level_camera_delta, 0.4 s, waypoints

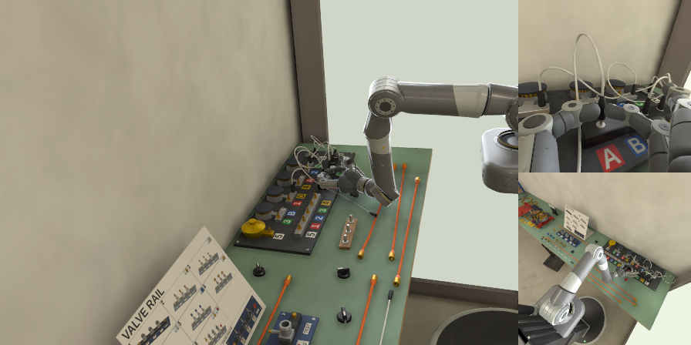R 141 946 1781, -68 2 73, 73 -7 68, 5, tips 0 -19 158, 30 95 177, 0 9 161, -30 94 177. Base. Camera 1019, -6 46 89, 99 12 0

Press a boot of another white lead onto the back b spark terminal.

R496506505500500501495t500506497i500499500m500493496r500500500 B500500500
